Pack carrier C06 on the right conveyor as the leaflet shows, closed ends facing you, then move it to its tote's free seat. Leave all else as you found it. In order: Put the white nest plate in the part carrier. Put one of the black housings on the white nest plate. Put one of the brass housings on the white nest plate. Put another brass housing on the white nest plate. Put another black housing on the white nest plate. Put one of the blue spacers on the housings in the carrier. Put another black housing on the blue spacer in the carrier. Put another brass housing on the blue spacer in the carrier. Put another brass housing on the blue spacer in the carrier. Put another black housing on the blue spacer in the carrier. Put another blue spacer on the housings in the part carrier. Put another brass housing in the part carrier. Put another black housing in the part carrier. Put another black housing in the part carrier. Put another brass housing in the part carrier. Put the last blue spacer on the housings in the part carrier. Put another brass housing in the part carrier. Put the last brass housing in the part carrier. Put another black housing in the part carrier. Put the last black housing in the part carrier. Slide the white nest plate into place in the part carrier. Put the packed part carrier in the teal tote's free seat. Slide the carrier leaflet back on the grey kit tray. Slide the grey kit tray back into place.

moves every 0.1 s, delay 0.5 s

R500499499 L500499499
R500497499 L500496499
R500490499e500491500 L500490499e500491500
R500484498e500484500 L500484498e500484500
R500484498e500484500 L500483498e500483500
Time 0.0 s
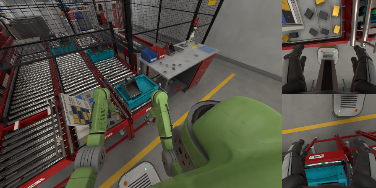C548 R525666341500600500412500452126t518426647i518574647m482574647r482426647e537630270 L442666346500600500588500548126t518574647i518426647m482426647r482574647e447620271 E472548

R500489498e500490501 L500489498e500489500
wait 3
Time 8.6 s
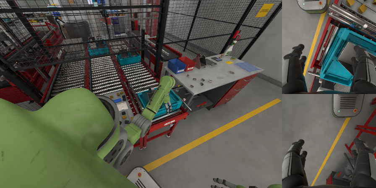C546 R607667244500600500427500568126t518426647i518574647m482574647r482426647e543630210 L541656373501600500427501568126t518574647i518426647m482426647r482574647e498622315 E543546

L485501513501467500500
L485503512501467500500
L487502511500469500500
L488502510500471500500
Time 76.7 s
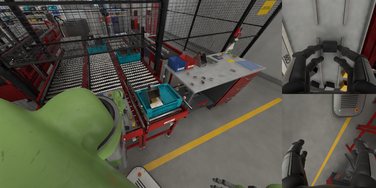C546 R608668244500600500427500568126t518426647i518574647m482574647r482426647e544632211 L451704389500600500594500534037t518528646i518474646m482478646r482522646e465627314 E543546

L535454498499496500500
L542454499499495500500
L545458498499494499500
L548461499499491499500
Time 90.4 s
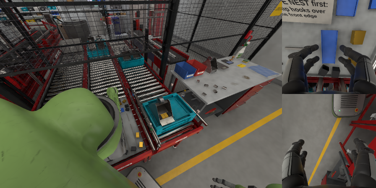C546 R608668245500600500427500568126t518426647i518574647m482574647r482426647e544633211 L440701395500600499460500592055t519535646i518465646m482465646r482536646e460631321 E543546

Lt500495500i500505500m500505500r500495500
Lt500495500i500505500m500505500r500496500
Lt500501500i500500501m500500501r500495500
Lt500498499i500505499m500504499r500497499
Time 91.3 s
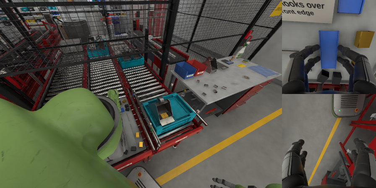C545 R608668245500600500427500568126t518426647i518574647m482574647r482426647e544633211 L440706395500600500460500592047t519530647i518468647m482468647r482531646e460632321 E543546

L500482499
L501477499
L503475498
L512471496502500500500
L522468493503500499500
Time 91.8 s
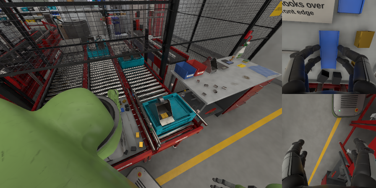C545 R608668245500600500427500568126t518426647i518574647m482574647r482426647e544633211 L440706395500600500460500592044t519529646i518469646m482469646r482530646e460632321 E543546

L531464491503500499500
L538460490504501499500
L542459489505501499500
L544460489504501498500
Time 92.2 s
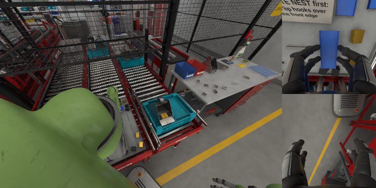C546 R608668245500600500427500568126t518426647i518574647m482574647r482426647e544632210 L440697394499600500460500592044t519529646i518469646m482469646r482530646e461631320 E543546

L545462489503500498500
L546464489503500498500
L547465489502501498500
L548466489502501498500
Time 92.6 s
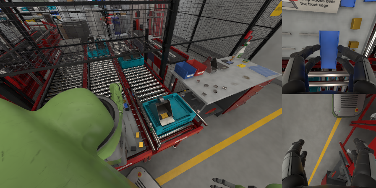C546 R608668245500600500427500568126t518426647i518574647m482574647r482426647e544633211 L453681391500600507461494592044t519529646i518469646m482469646r482530646e466632312 E543546

L549467489502501498500
L550468488501501498500
L551469488501501498500
L550471487501501498500
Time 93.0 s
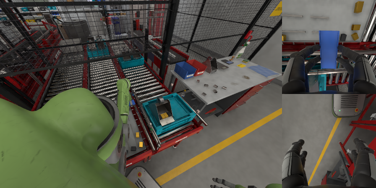C546 R608668245500600500427500568126t518426647i518574647m482574647r482426647e544633211 L473665387502599514461488591044t519529646i518469646m482469646r482530646e472630307 E543546

L551473485500501498500
L552476483500500498500
L552482480500500497500
L551488476499501497500
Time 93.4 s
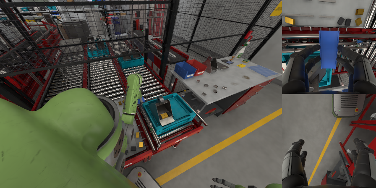C546 R608668245500600500427500568126t518426647i518574647m482574647r482426647e544633211 L495650383504598517462486591044t519529646i518469646m482469646r482530646e478624306 E543546

L550498471498501498500
L546509468497501499500
L539518470496501498500
L531524475496500498500
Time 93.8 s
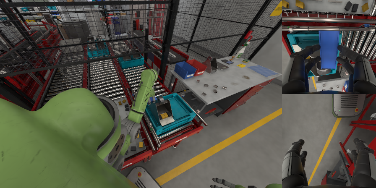C546 R608668245500600500427500568126t518426647i518574647m482574647r482426647e544633211 L517638377506598518463485592044t519529646i518469646m482469646r482530646e485617306 E543546

L521528484
L511527494499500499500
L504520499
L500513501499500499500
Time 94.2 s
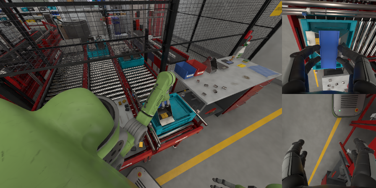C545 R608668245500600500427500568126t518426647i518574647m482574647r482426647e544633211 L540638365508598516463488592044t519529646i518469646m482469646r482530646e493616304 E543546

L498507501
L498502500
hold
hold
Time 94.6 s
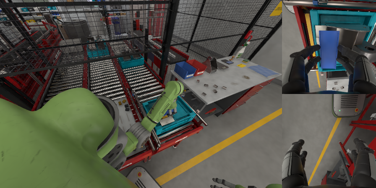C545 R607668245500600500427500568126t518426647i518574647m482574647r482426647e544633211 L550648358509599512463492593044t519529646i518469646m482469646r482530646e496625303 E543546

hold
L498505502501500500500
L497509503
L497508503501501500500
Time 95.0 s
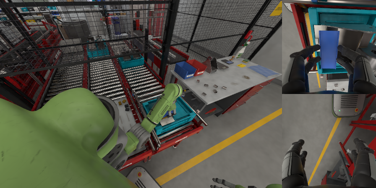C546 R608668245500600500427500568126t518426647i518574647m482574647r482426647e544633211 L550653358510599511463493593044t519529646i518469646m482469646r482530646e496628303 E543546

L498505501e498501499
L498502500501500500500e498499499
Le499499500
L497500498
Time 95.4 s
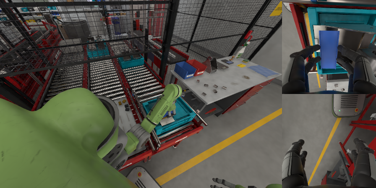C545 R608668245500600500427500568126t518426647i518574647m482574647r482426647e544633211 L550654358510599512463493593044t519529646i518469646m482469646r482530646e496628303 E543546

L497499498500500501500
L498500499499500503500
L499501500498499504500
L499502500498499505500
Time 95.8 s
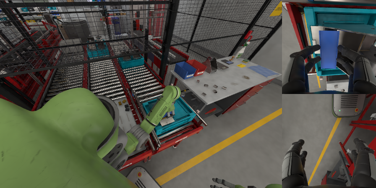C546 R608669245500600500427500568126t518426647i518574647m482574647r482426647e544633211 L549658359510599513464492593044t519529646i518469646m482469646r482530646e495630302 E543546

L499502500498499505500
L499502500498499505500
L499502500498500505500
L499504500
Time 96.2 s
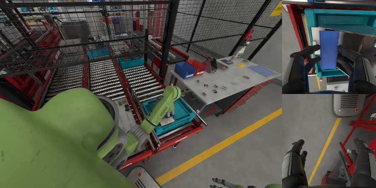C545 R607669245500600500427500568126t518426647i518574647m482574647r482426647e544633211 L549658359508599512464491593044t519529646i518469646m482469646r482530646e495629302 E543546

L499506501499499502500
L498510501
L498513501500500500500
L498515502
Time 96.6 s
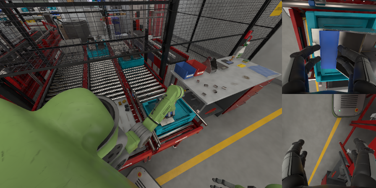C546 R607669245500600500427500568126t518426647i518574647m482574647r482426647e543633211 L549659359500600509463492593044t518529646i518469646m482469646r482530646e498626304 E543546

L498514502
L498511501
L498507500
L498504500
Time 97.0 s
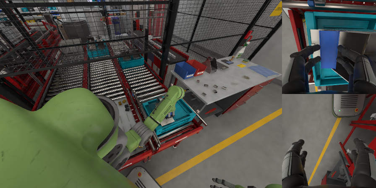C546 R607669245500600500427500568126t518426647i518574647m482574647r482426647e544633211 L549663360496600507463492593044t518529646i518469646m482469646r482530646e499626305 E543546

hold
hold
hold
L498500500
